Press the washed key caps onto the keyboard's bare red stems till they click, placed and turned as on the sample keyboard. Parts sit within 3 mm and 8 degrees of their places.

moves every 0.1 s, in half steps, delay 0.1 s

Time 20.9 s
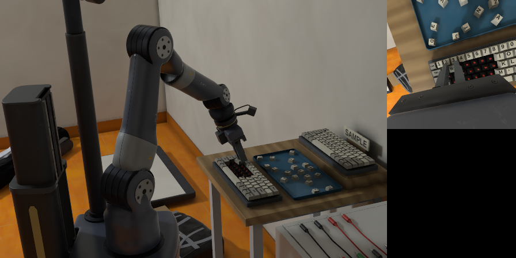C522 R528697668533594510531500405015e467588611

R500492500
R500488500
R498488499
R500490497500500500488
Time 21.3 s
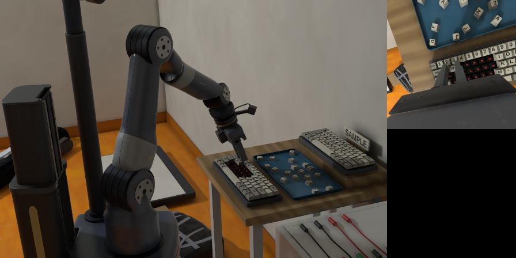C522 R528696668533594510531500405019e467588611

R500492497
hold
hold
hold
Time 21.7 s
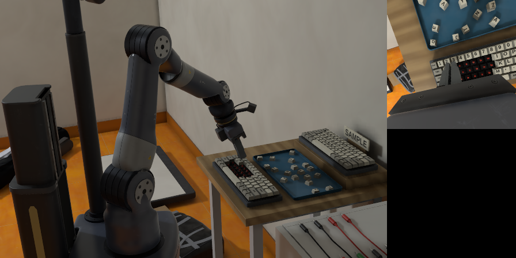C522 R528695668533594510531500405003e466588610

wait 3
R498508499
R498516499
R501518498
R500518497
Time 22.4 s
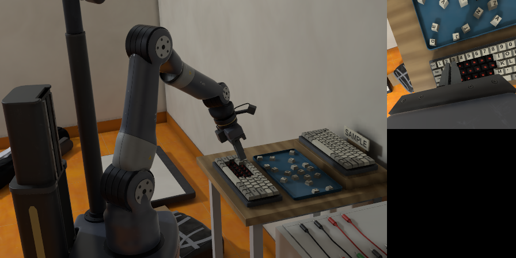C522 R528697668533594510531500405003e467588611

R500514497
R500512497
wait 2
R500498497
R504486498500496500517
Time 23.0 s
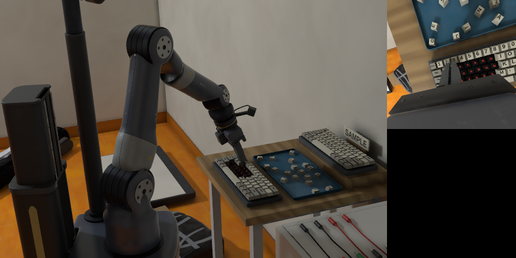C522 R528698668533594511531500405003e467588612

R523476510502476501500
R543476523502454501500
R560484534500436500500
R567490538500426500500
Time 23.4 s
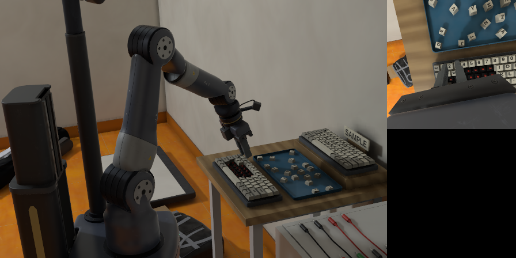C522 R533694671530594516547500412020e469589611

R569498539502420501500
R567510538502420501500
R561516533501428498500
R540514521501452498500
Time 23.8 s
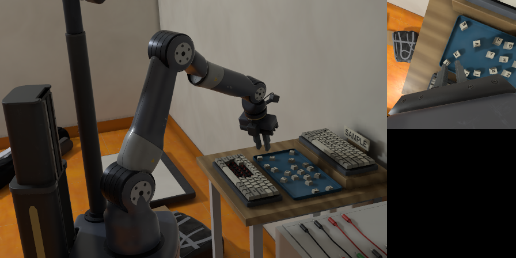C522 R547694679516594530587501451020e482595616

R518506509501476498500
hold
hold
hold
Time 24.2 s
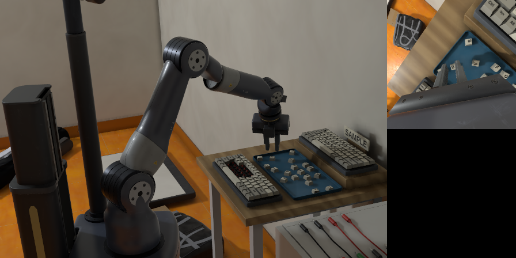C522 R553696683509594533596500473020e489599618

hold
hold
R500512497
R501526498
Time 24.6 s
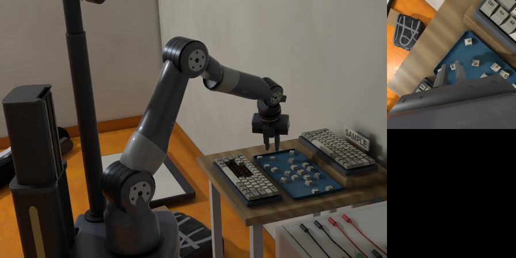C522 R553696682509594533596500472020e489599618

R501528498
R498522499
R498512499
R498504499500500500492
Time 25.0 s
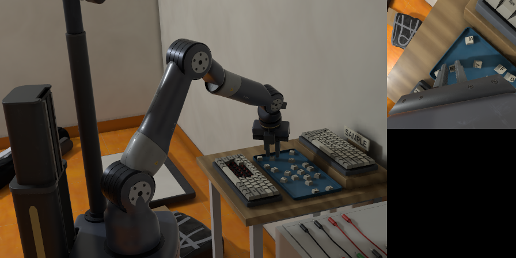C522 R553702682510594533596500472020e491601620

hold
hold
hold
R498496499
R498486499
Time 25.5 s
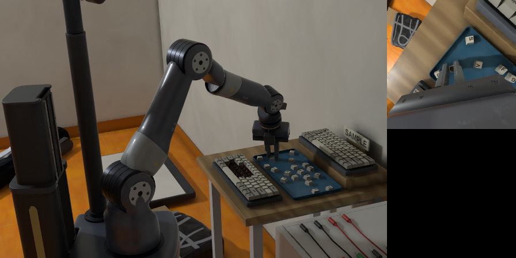C522 R553702683509594533596500472014e491601620

R497476495500504500500
R479466481500524500500
R458462467500548500500
R442466454498566499500
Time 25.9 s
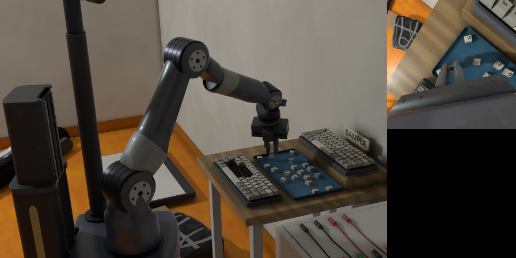C522 R552698681512594532594500465014e488598618

R434476448498576499500
R431486446500580500500
R434498445500580500500
R442506451500570500500
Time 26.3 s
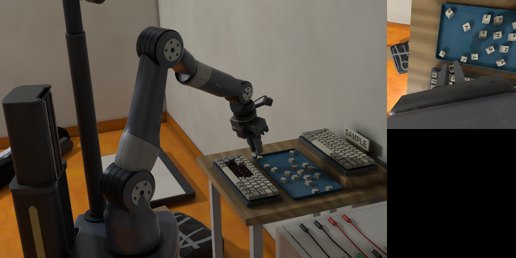C522 R540693672526594523568500426014e472589610

R464506469500544500500
R484502485500522500500
R495502493
hold
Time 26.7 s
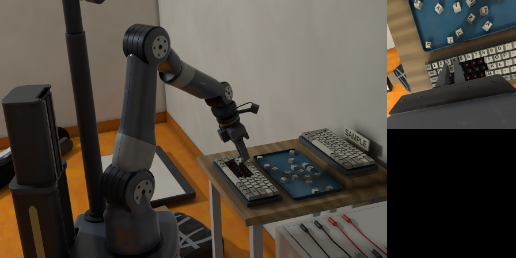C522 R529694664533594511531500405014e465587607

hold
hold
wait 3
R501504498
R501512498
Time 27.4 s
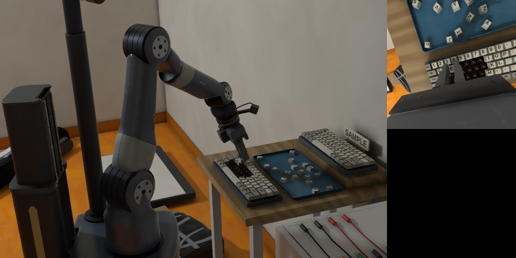C522 R529694663533594510530500405014e465587607

R500514500
R498512499
hold
R500502497500500500504
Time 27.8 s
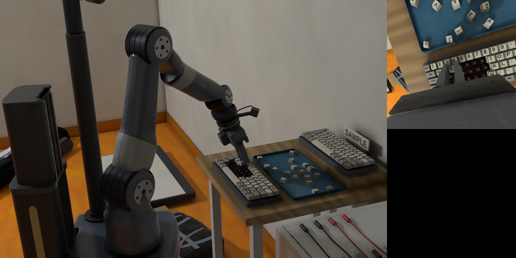C522 R529697664533594510530500405014e467587609

hold
hold
hold
hold
R498494499
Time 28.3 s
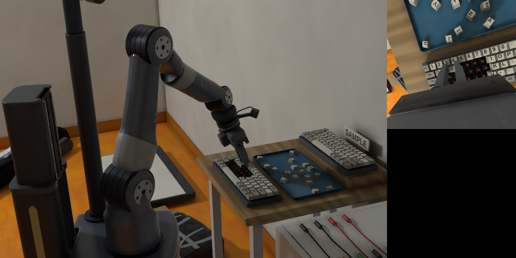C522 R529697663533594510530500405018e467588609

R498488499
R498486499
R500490497500500500488
R501494498
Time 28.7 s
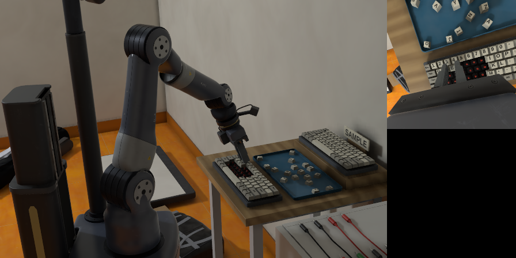C522 R529695663533594510530500405018e466587608

hold
hold
hold
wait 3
R498506499
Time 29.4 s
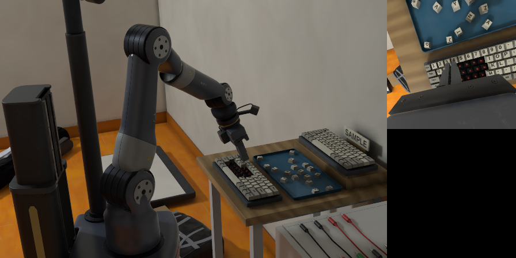C522 R529695664533594510530500405003e466587608

R498514499
R498518499
R500518497
R498514496
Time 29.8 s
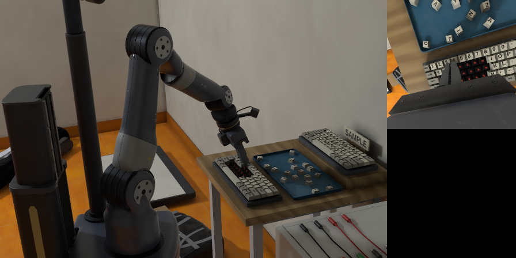C522 R529697664533594510530500405003e467588609

hold
hold
R500498497
R504486495499502502517
R524476489500512500500
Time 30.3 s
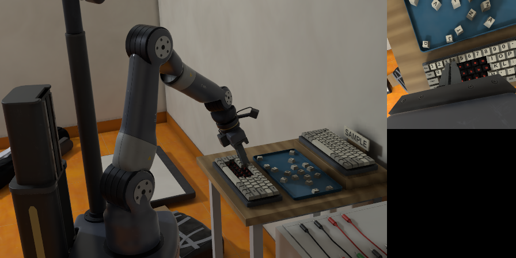C522 R529697664533594510530500405003e467588609

R549474480500524500500
R582482470500540500500
R608488463500554500500
R617494458500560500500
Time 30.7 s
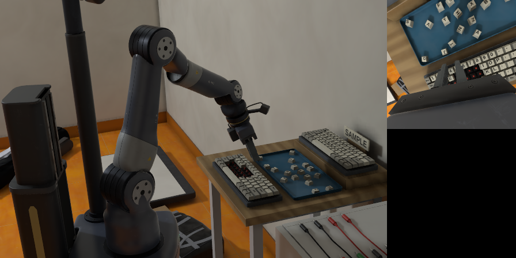C522 R537693661534594506518500402020e471589609

R619498456501562498500
R616500456500560497500
R612502458498558499500
R601512462498552499500
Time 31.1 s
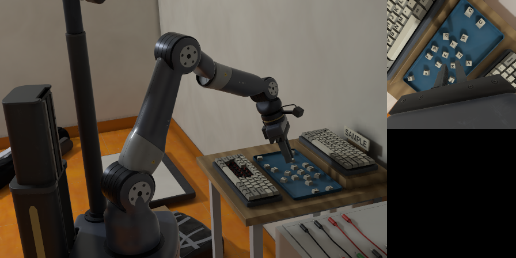C522 R562693652532594491473500404020e486596614

R576518471500540497500
R545514482501524498500
R520508490500512500500
R507502495
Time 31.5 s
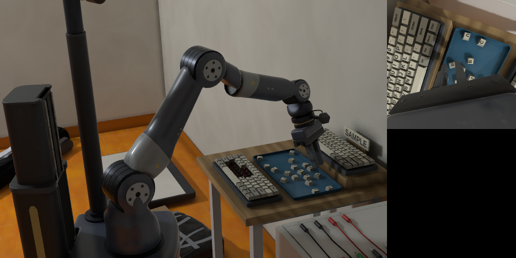C522 R583696645527594480440500420020e500606617

hold
hold
hold
hold
hold
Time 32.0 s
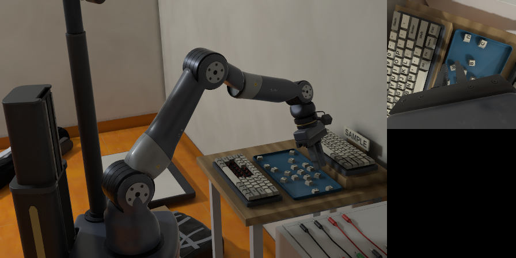C522 R584697644527594479439500421020e501607618

hold
R497496500
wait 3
R498512499
R497524500
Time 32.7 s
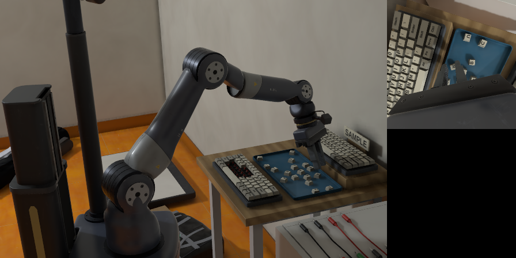C522 R584696644527594479439500421020e501607618

R499526502
R498520499
R498512499
R498504499501500498492
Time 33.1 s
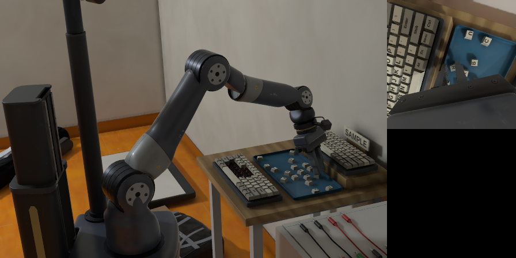C522 R584701645527594479439500421020e502609619

hold
hold
hold
hold
R498486499
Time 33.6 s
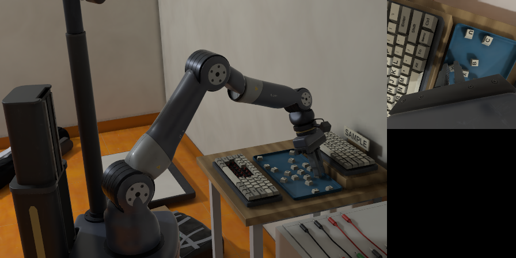C522 R584702645527594479439500421014e502609619

R496474499500498500500
R484464500500482500500
R469462506500458500500
R449466516500428500500
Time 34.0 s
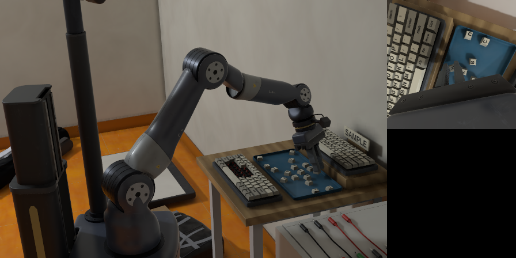C522 R583698645528594481444500417014e500606618

R429474523502404501500
R420484524502396501500
R420492524500396500500
R420496524500394500500
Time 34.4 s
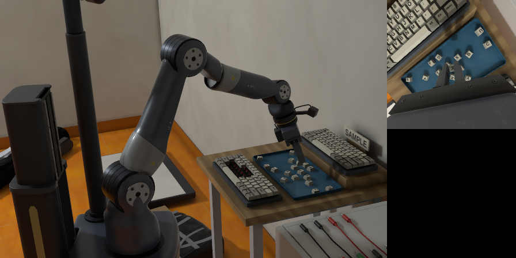C522 R569692650534594502504500400014e486595610

R423498523502398501500
R421500522502398501500
R420500521502400501500
R415500520502396501500
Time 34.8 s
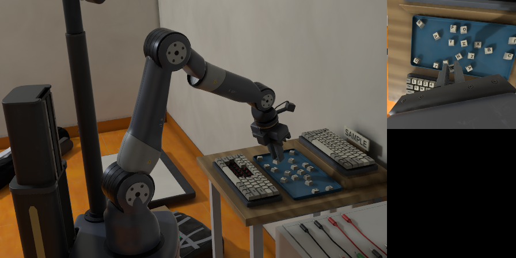C522 R552692655524594525573500432014e477590604

R413502520500390500500
R422506515500402500500
R433508511502418501500
R454506507502442501500
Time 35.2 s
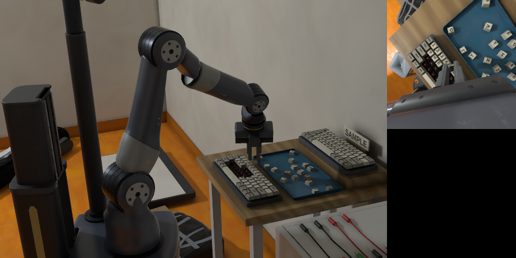C522 R534693659500594534600499501014e475589603

R475504503499468502500
R490502500499486502500
hold
hold
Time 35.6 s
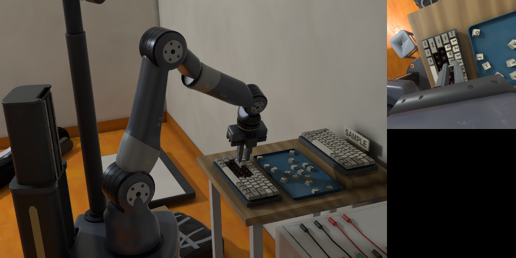C522 R527694660489594533595500530014e476589605

hold
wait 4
R500504497501498498500
R502512494501496498500
R502514494
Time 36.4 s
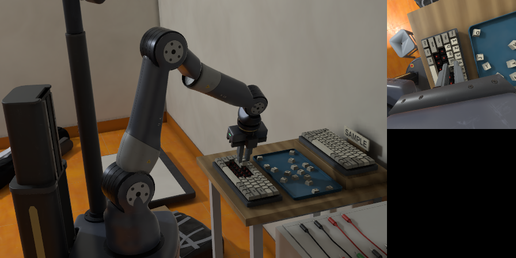C522 R528695660489594533595500531014e476589605

R500512497
R498506499
R498502499500500500504
hold
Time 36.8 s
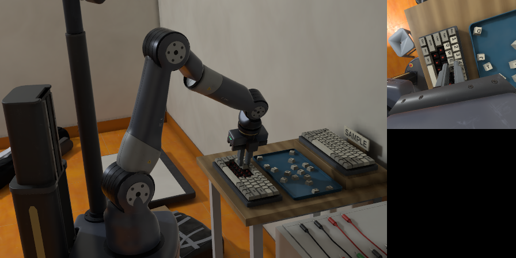C522 R528697660489594533595500532014e477590605

hold
R501494498
R501488498
R498486499
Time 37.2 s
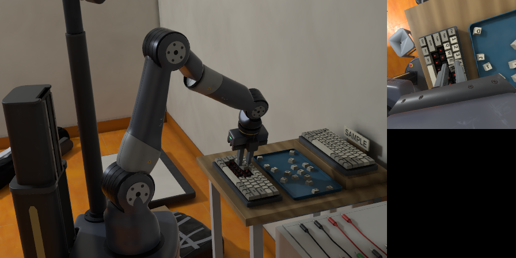C522 R528697660489594533595500532018e477590605

R497490500500500500488
hold
hold
R500498497
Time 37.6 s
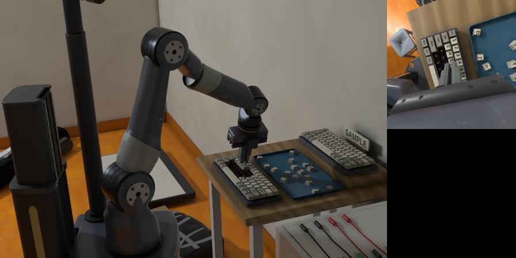C522 R528695660489594533595500532002e476589605

hold
hold
R498498499
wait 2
R500506500
R500514500
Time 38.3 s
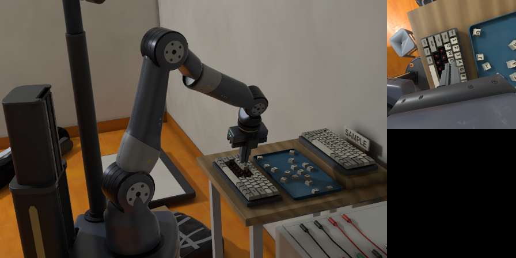C522 R528695660489594533595500532002e476589605

R500512497
R500506497500504500500
R501502498500518500500
R501500498500530500500
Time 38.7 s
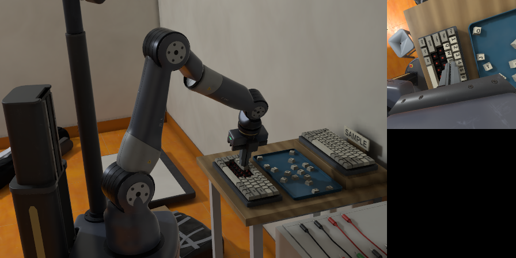C522 R528697660490594533596500529002e477590606

R498500499500522500500
R498502499
R498508499
R498514499
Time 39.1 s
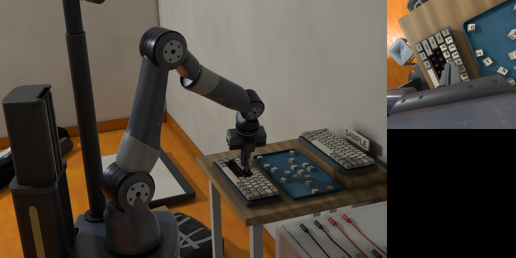C522 R528697660495594534599500516002e476589605

hold
R498512499
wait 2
R498498499
R501486498499498502518
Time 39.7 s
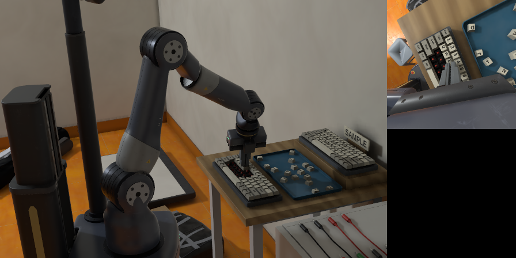C522 R528698660495594534599500516002e476589605

R516476500500492500500
R536474500500482500500
R562486503500466500500
R583496504500456500500
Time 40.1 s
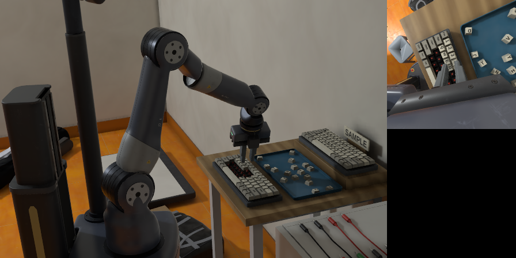C522 R532694660492594533597500523020e477590605

R579508503500460500500
R560516501501468498500
R534514502501482498500
R516506500500492500500
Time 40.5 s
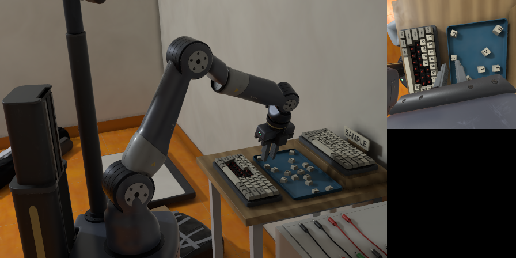C522 R548695661483594529587500550020e493598610

R504500498500496500500
hold
hold
hold
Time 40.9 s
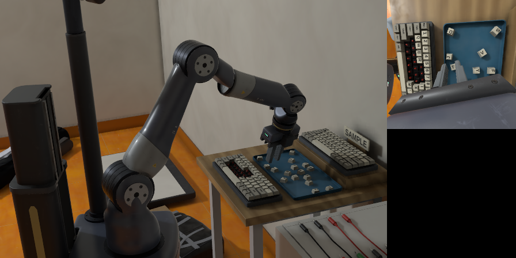C522 R550696662481594529584500554020e495600611

hold
R501512498500502500500
R501524498
R500528497500502500500
R500522497501502498500
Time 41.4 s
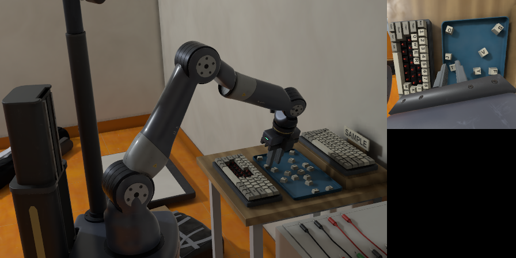C522 R551700662482594529585500553020e496601611

R500512497
R498504499500500500492
R498500499
hold
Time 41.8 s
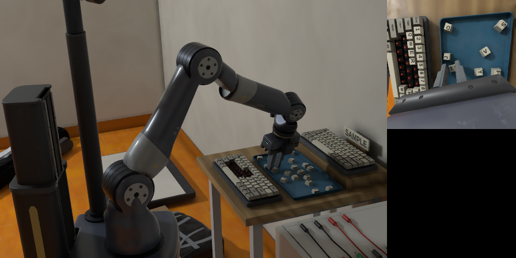C522 R551703661482594529585500552020e497602612

hold
R498496499
R498488499
R497476498500504500500
R491466495500524500500
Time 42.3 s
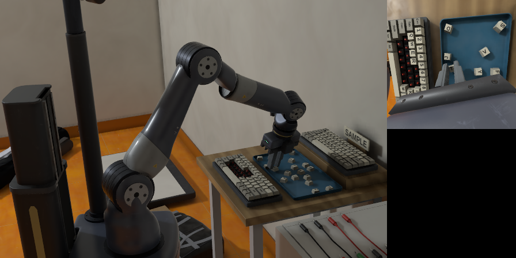C522 R551701662482594529585500552015e497602612

R482462494500550500500
R471464492501580498500
R463474489500598500500
R463484486500600500500
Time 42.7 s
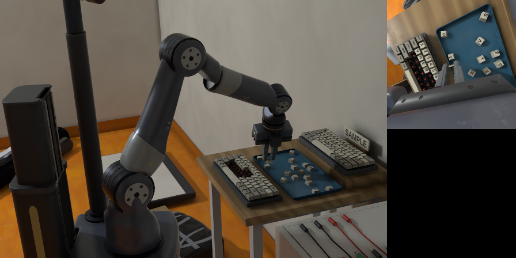C522 R546694660497594534600500509015e487594607

R467492484498600499500
R468498485498592499500
R471502485500584500500
R474504485502580501500
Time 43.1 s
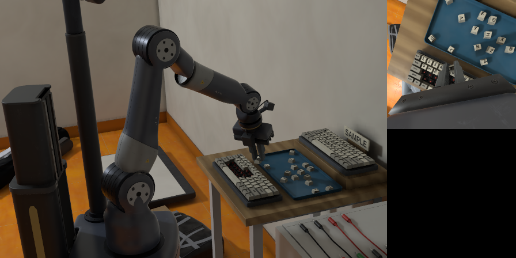C522 R539692657521594528581499441015e472587603

R472504483500580500500
R471506485500578500500
R479504488500554500500
R489502491500530500500
